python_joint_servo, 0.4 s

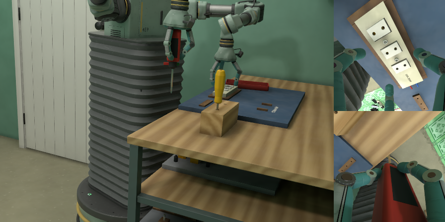R joints 113 46 -104 105 -110 111 -18, 469 -250 1016, -4 -3 -100, -78 -62 5, 37, tips 0 -23 144, 29 7 146, -21 16 146. L joints 94 39 -105 125 -123 94 76, 399 155 873, 1 1 -100, 95 32 1, 94, tips 0 55 147, 47 -27 147, -47 -27 147. Torso joints 331. Base. Camera 1322 -1196 1180, -65 71 -27, 72 69 6
right.servo_j([1.965, 0.805, -1.817, 1.834, -1.912, 1.931, -0.309])
right.gripper.move(0.037)
right.move_thumb(0.000, -0.023, 0.144)
right.move_index(0.029, 0.007, 0.146)
right.move_middle(-0.021, 0.016, 0.146)
left.servo_j([1.646, 0.676, -1.830, 2.175, -2.146, 1.635, 1.333])
left.gripper.move(0.094)
left.move_thumb(0.000, 0.055, 0.147)
left.move_index(0.047, -0.027, 0.147)
left.move_middle(-0.047, -0.027, 0.147)
torso.move(0.331)
base.move(0.000, 0.000, 0.000)

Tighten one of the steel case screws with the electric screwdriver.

right.servo_j([1.962, 0.791, -1.809, 1.840, -1.907, 1.930, -0.296])
right.gripper.move(0.022)
right.move_thumb(0.000, 0.002, 0.130)
right.move_index(-0.009, -0.009, 0.123)
right.move_middle(0.013, -0.004, 0.122)
left.servo_j([1.656, 0.703, -1.832, 2.182, -2.138, 1.638, 1.310])
left.move_thumb(0.000, 0.056, 0.147)
